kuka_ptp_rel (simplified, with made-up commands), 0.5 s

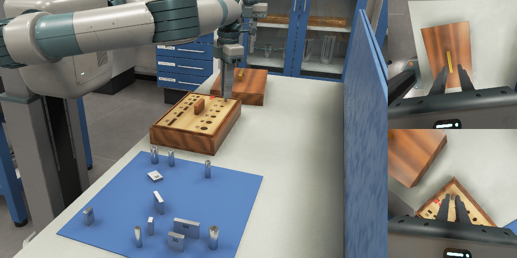R joints 101 0 -95 91 -80 85 51, 529 130 82, 0 0 -100, 62 -78 0, 17. L joints 112 65 -97 109 -77 99 -39, 531 403 163, 0 0 -100, 99 11 0, 32. Torso joints 637. Base. Camera 788 -891 484, -30 84 -45, 94 34 0

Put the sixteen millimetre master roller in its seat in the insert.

R: PTP_REL {A1 3.35, A2 9.07, A3 3.45, A4 9.22, A5 2.81, A6 3.20, A7 -5.95}
R: GRIP(27.7)
L: PTP_REL {A1 0.01, A2 -0.12, A3 0.00, A4 -0.04, A5 0.02, A6 0.02, A7 0.07}
